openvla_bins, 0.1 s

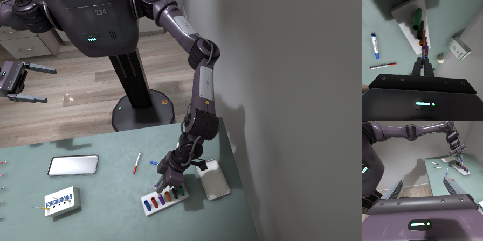R -443 -119 616, 94 10 33, 7 88 -47, 110. L -73 227 632, -48 75 46, 8 56 -83, 8. Camera 1554, -3 -48 -88

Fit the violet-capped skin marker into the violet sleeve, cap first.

128 128 128 128 128 128 255 128 129 128 128 128 128 0
